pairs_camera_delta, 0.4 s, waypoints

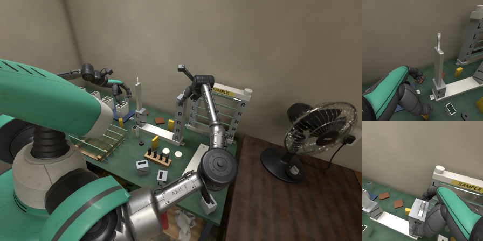R 12 -104 840, -51 54 66, 39 -54 75, 67, tips 15 5 124, 23 87 125, 7 87 125, -10 41 61, -22 39 55. L -309 -119 936, 34 82 46, -33 56 -76, 65, tips 15 -6 124, 24 -86 125, 6 -87 125, -10 -41 66, -22 -39 59. Base. Camera 721, 10 -78 -62

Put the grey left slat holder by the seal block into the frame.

R: position x=+25 y=-17 z=-41 rotation rx=-0.4 ry=+0.0 rz=+0.5 grip=-1 thumb thumb_x=+0 thumb_y=+1 thumb_z=+0 index index_x=+0 index_y=+0 index_z=+0 middle middle_x=+0 middle_y=+0 middle_z=+0 ring ring_x=+0 ring_y=+0 ring_z=+3 little little_x=+0 little_y=+0 little_z=+3 | L: grip=+1 thumb thumb_x=+0 thumb_y=+0 thumb_z=+0 index index_x=+0 index_y=-1 index_z=+0 middle middle_x=+0 middle_y=-1 middle_z=+0 ring ring_x=+0 ring_y=+0 ring_z=+0 little little_x=+1 little_y=+0 little_z=+0 | base forward=+0 left=+0 turn_left=+0.0
